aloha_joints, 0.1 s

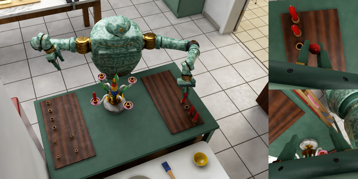R joints 119 100 -56 123 -110 151 82, 299 -391 242, 8 33 -94, -97 25 0, 70. L joints 115 73 -82 105 -125 93 -1, 591 399 154, 50 -5 -86, -10 -100 0, 18. Torso joints 179. Base. Camera 1566 -136 1509, -61 12 -78, 14 99 4
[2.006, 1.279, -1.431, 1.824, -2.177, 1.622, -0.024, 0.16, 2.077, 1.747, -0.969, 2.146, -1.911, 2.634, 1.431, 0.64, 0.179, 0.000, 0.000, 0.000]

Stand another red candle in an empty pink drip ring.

[2.037, 1.179, -1.412, 1.860, -2.205, 1.703, 0.040, 0.09, 2.077, 1.748, -0.967, 2.147, -1.912, 2.636, 1.431, 0.64, 0.179, 0.000, 0.000, 0.000]
